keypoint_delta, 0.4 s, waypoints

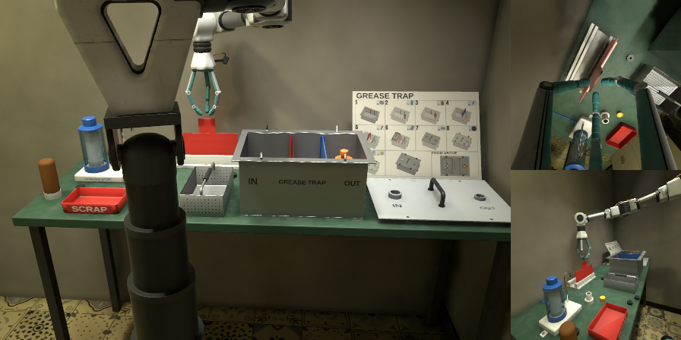R -177 404 1493, 0 100 0, -9 0 -100, 26, tips 0 -19 199, 17 9 200, -17 10 200. Base. Camera 610, -1 39 92, 100 1 0

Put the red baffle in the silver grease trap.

R499536500501500504500500495t500500500i500500500m500500500 B500500500
